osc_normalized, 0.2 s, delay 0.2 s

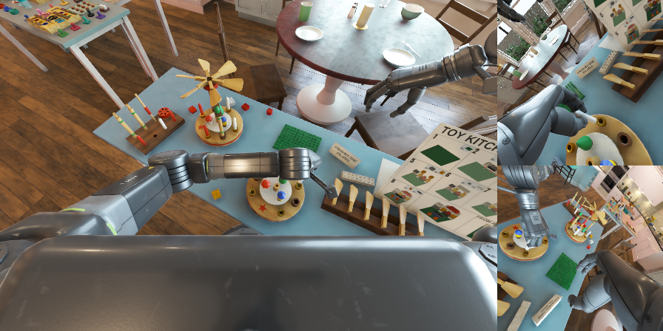R 432 -381 331, 0 0 -100, 42 91 0, 51, tips 15 14 124, 24 79 125, 6 80 125, -10 40 66, -21 39 60. L 313 -193 149, 0 0 -100, -70 71 0, 5, tips 15 -38 124, 24 -59 125, 6 -57 125, -10 -43 56, -22 -42 51. Base. Head 0 62. Camera 56 -4 705, 47 0 -88, 0 -100 0

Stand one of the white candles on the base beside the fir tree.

[0.002, 0.002, 0.000, 0.000, 0.000, 0.000, -0.07, 0.000, 0.000, 0.000, 0.000, 0.000, 0.000, 0.000, 0.000, 0.000, 0.000, 0.000, 0.000, 0.000, 0.000, 0.000, 0.002, -0.003, -0.027, 0.007, 0.000, -0.003, 1.00, 0.000, 0.000, 0.000, 0.000, 0.000, 0.000, 0.000, 0.000, 0.000, 0.000, 0.000, 0.000, 0.000, 0.000, 0.000, 0.000, 0.000, 0.000, 0.000, 0.000]
